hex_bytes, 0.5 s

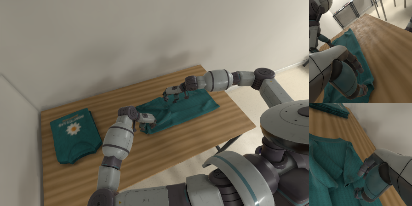R 154 990 753, 0 100 1, -93 0 37, 37, tips 21 29 153, 30 86 155, 6 86 154. L -18 993 519, 0 100 1, -91 0 -41, 37, tips 21 -29 153, 30 -86 155, 6 -86 155. Base. Camera 1080, 2 81 59, 100 -3 0

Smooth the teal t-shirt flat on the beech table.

889816893801810554B07800800800800800800800800800800800800800800800B0E800800800800800800800800800800800800
